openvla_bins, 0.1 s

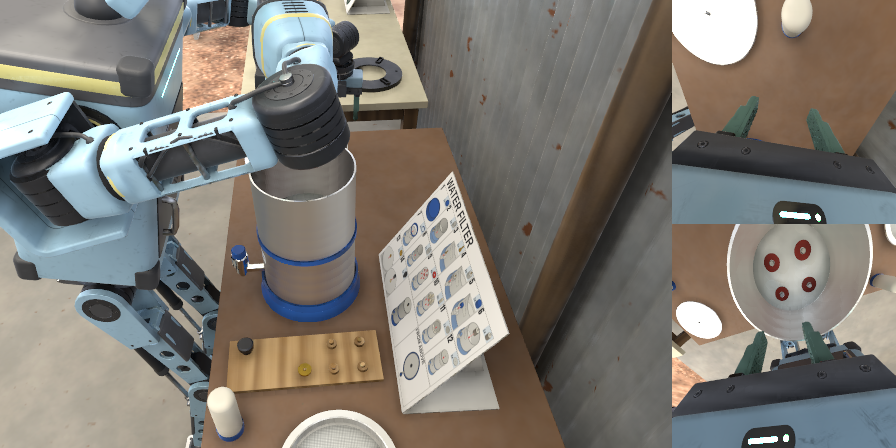R -104 -185 973, -7 71 70, -3 70 -72, 50. L 13 -294 1370, 1 72 70, 100 2 -3, 68. Base. Camera 962, -1 -72 -69

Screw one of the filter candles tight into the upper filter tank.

128 125 125 130 112 107 116 128 123 137 128 147 146 158 128 128 128
